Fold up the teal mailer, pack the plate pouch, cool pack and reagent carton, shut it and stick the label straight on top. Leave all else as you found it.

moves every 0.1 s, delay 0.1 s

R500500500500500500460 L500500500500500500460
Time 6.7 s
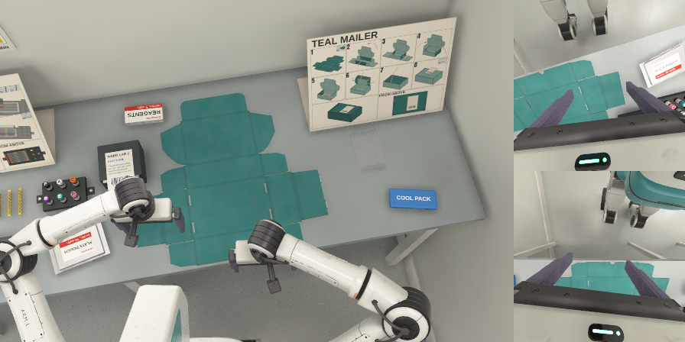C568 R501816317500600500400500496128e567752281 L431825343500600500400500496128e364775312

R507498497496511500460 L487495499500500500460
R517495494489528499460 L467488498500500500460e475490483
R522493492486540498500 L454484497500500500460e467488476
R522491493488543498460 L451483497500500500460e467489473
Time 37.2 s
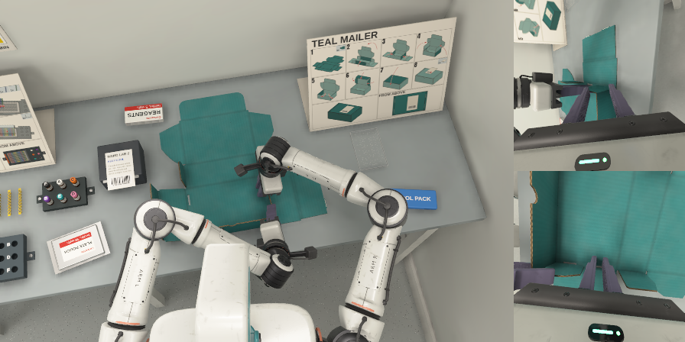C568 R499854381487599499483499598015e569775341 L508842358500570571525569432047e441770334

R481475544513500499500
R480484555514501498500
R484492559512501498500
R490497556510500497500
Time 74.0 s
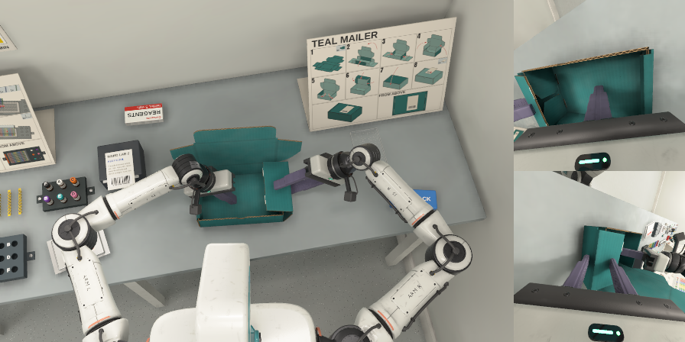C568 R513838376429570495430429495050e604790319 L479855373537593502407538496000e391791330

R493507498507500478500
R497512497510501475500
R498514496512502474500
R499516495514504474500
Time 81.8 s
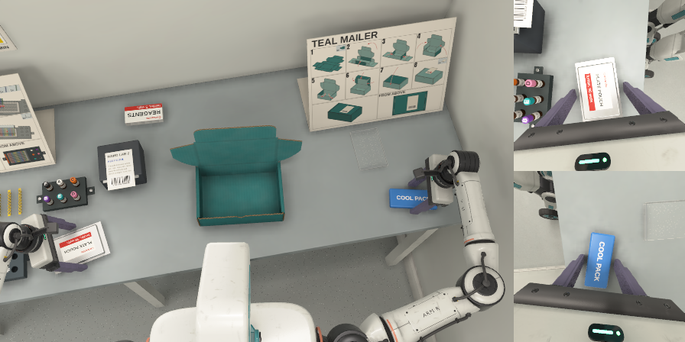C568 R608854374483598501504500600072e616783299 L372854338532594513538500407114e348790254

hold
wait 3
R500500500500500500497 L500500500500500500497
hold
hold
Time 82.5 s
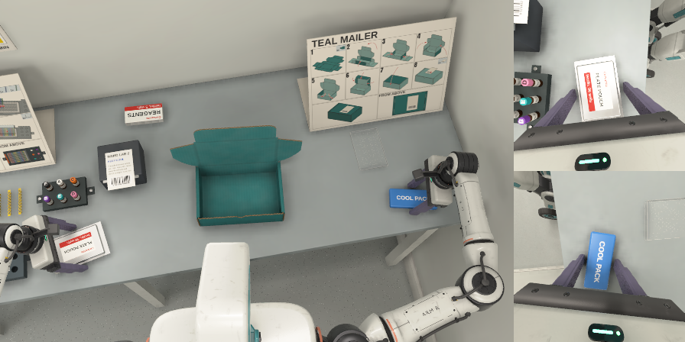C568 R608855374483598501504500600072e616783299 L372855338531594513538500407114e348790254

hold
L500500500500500500497
R500500500500500500497
L500500500500500500497
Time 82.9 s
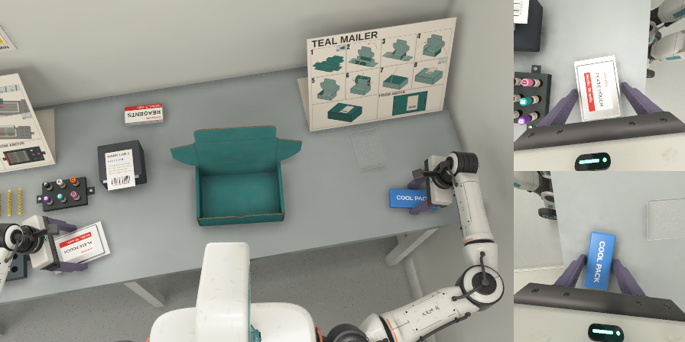C568 R608855374483598501504500600066e616783299 L372855338531594513538500407108e348790254

R500500500500500500497
L500500500500500500497
R500500500500500500497
L500500500500500500497
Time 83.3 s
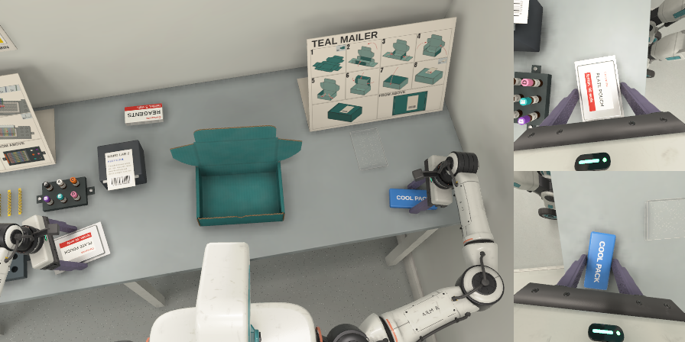C568 R608855374483598501504500600060e616783299 L372855338531594513538500407102e348790254

R500500500500500500497
L500500500500500500497
R500500500500500500497
L500500500500500500497
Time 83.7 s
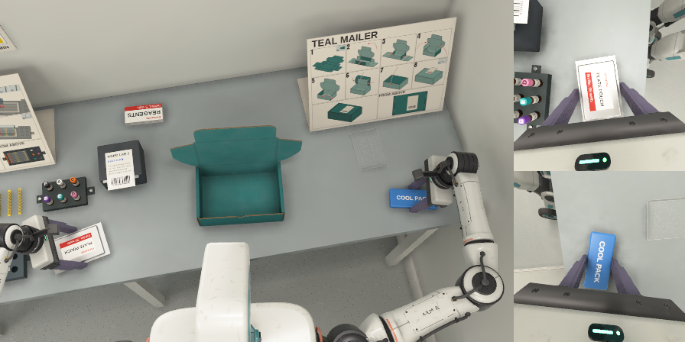C568 R608855374483598501504500600058e616783299 L372855338531594513538500407097e348790254

hold
R500497500 L500497500500500500497
R500491500 L500491500
R499475501 L501476500
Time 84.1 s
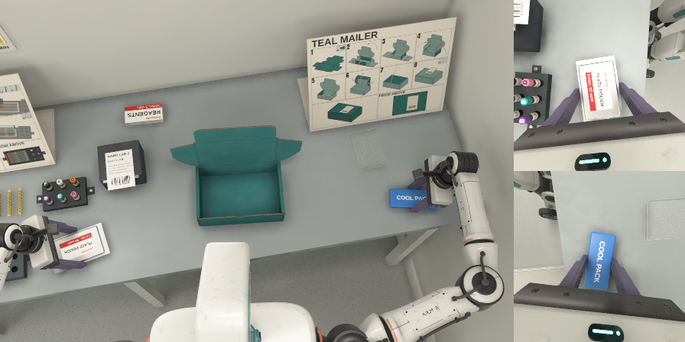C568 R608854374483598501504500600058e616783299 L372853338531594513538500407094e348789254

R499454500e498485502 L501456500500501500497
R489445500500499500500 L509448503500502500500
R471452500 L525454508500503500500
R454469500499498500500 L541469513500504500497
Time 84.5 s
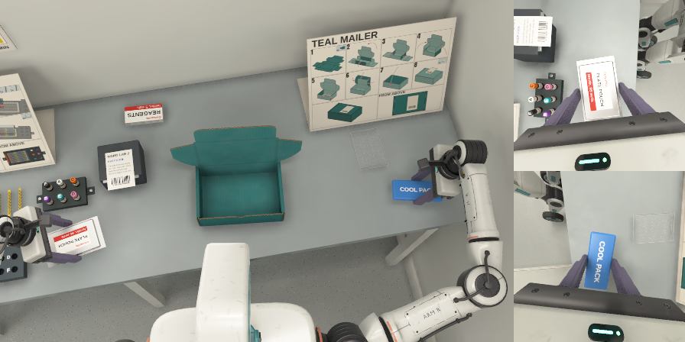C568 R602833374483598501504500600058e615777299 L377834339532594512536500407092e347788258

R443487500499498500500 L552485517500505500500e503489531
R437497500500498500500 L556496518500505499500e504487533
R435500500 L557499518500505499497e506485536
R436500500500498501500 L558500518500504499500
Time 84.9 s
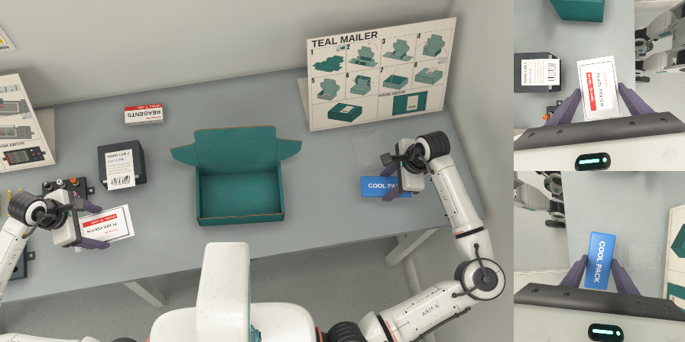C568 R576830374484599500501500600058e612774304 L401830347532594510529500404089e349783273

R436499501 L558500518500504499500
R435500500500498501500 L558500518500505499500
R435500500e478487526 L558499519501505499497
R450500500500499501500 L558500519501504499500
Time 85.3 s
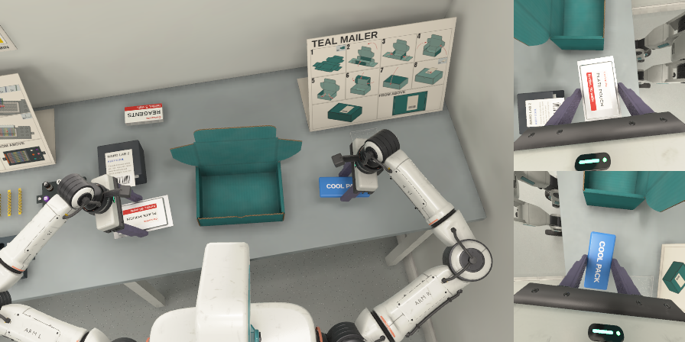C568 R551830374484599500498500600058e607771311 L423829354533594507523499403088e353778288

R477500500 L558500519501504500500
R496500500 L558499519500504500500e534488543
L558499518500504499500e537490540
L557499518501504499497e540492537
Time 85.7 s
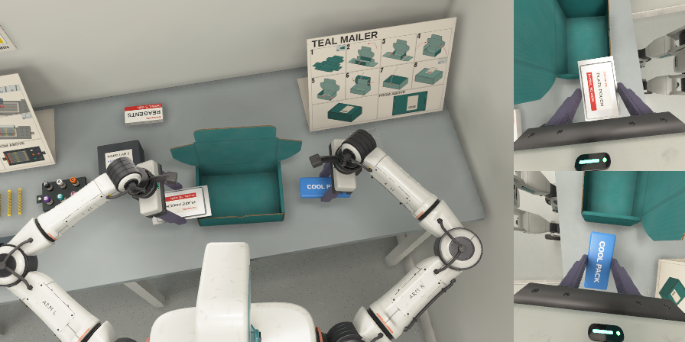C568 R542830374483599500498500600058e602768317 L451829363533594505516499401087e371772313

L557500519501505499500e544494535
L555500518501505499500
L551500516501504499500
L539499513
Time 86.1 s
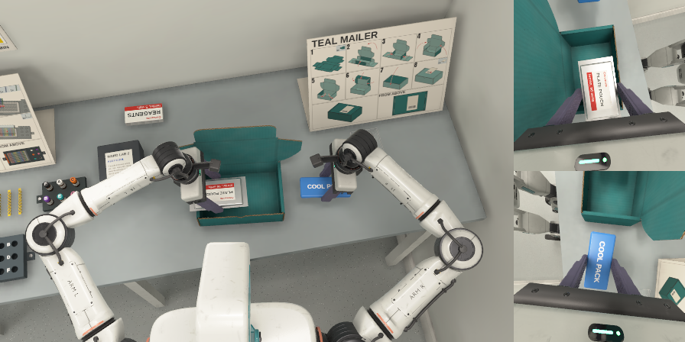C568 R542830374483598500498500600058e602768317 L473829370534594503509499400086e386771324

L523499508501501499500
L510499505
L503500502
hold
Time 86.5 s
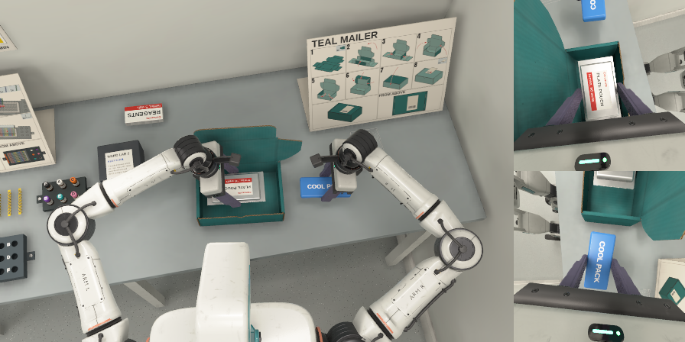C568 R542830374483598500498500600058e602768317 L482829373534594503508500400086e396771330

L500500500
hold
L502510502
L506528504500501500500
L506539504
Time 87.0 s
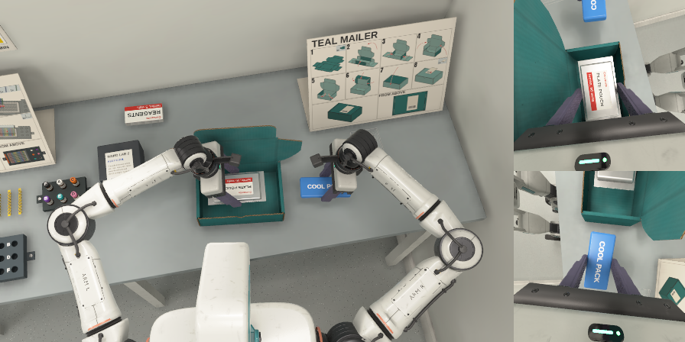C568 R542830374483598500498500600058e602768317 L483833374535594503508500400086e397773331

L503538502
L500534501
L500532500
L500524500500500500518
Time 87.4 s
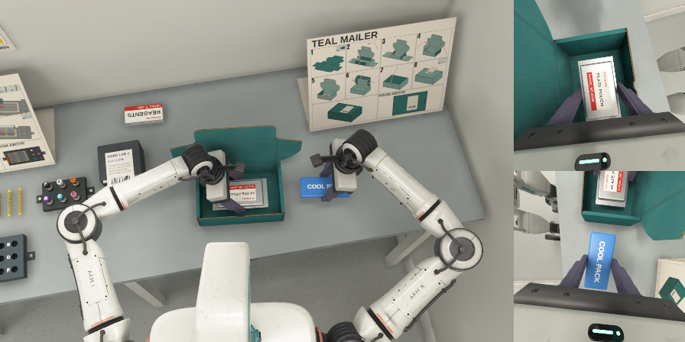C568 R542830374483598500498500600058e602768317 L484847375534594502507500400086e398780332

L500512500
hold
hold
hold
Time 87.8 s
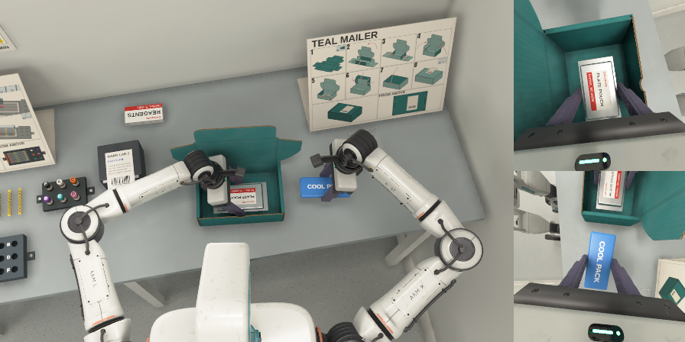C568 R542830374483598500498500600058e602768317 L484854375534594502507500400096e398783332

hold
L499486499e500488499
L496464498e496478496
L492449497500499500500
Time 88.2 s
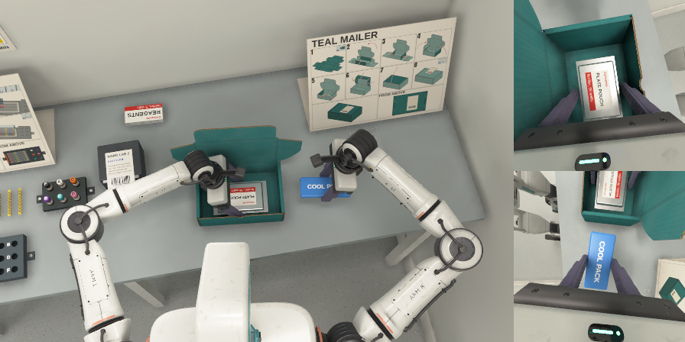C568 R542830374483598500498500600058e602768317 L484852374534594502507500400104e398781332

L488446496500498501500
L475456495500494501500
L455474494500486501500
R499499500 L439489493501480502500
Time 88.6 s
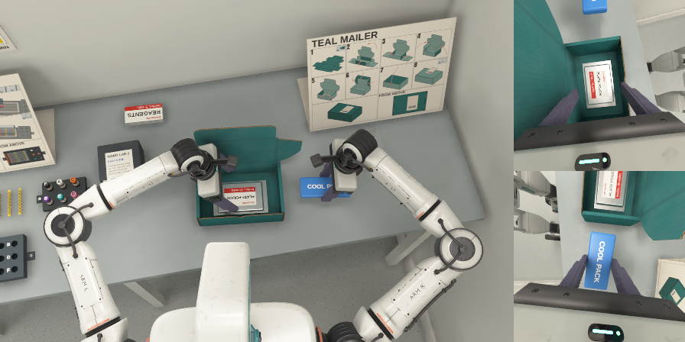C568 R542830374483598500498500600058e602768317 L478830373533594505512501401104e392771328

L433496492501478502500
L432498492501478502500e455496460
L432500493501477503500
R487500500 L432500494501477503500
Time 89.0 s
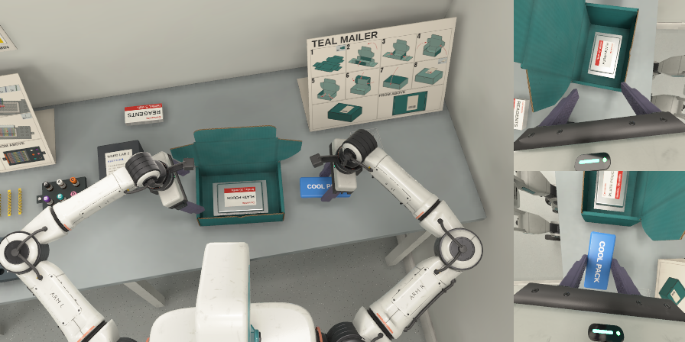C568 R542830374483598500498500600058e602768317 L450827369528595517542503409104e371768312

R463499500500499500500 L432500494500477503500
R446500500500498500500 L442500510501476501505
R441500500500498500500e465489527 L460501536503475500500
R442500501e462488525 L477503556505476499510
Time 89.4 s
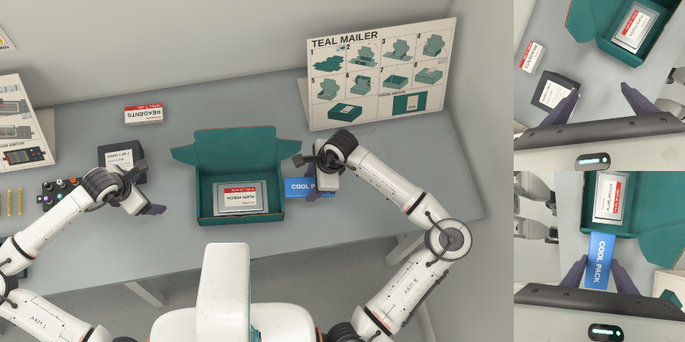C568 R525830373483599499496500600058e591765326 L419827371517594528575506434104e359771297

R443500501500499500500e460490523 L488503565506477498500
R442499500500498500500e458494522 L492502568506478497508
R442499500e456496520 L494502569506478497500
R448508501500499501500e460500516 L494502570507478497505
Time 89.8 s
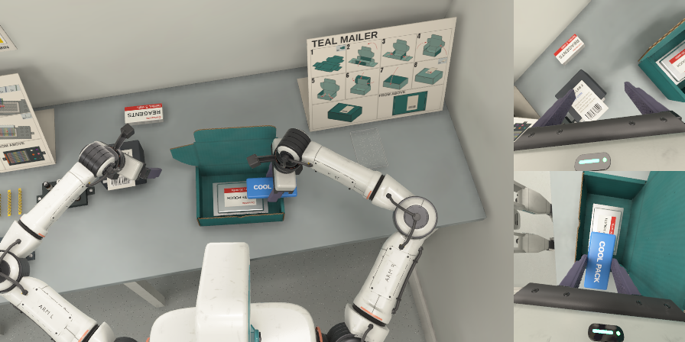C568 R500830373484599499494500600058e572762336 L413828399509591539593507464120e369770311

R459521503 L494502570507478497500
R475529504 L495506566507480497503
R490532503 L497514560507482498500
R498530501 L498524551507484498500
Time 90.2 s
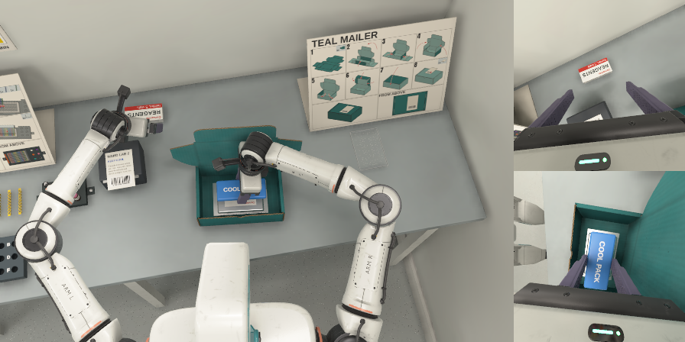C568 R485837374483599498493501600058e562765340 L410829424500588547600504492128e382772322

R500528500 L499533542507486497500
R501521500500500500518 L499529529505491498500
R501510500 L501515514503496499500
R500501500
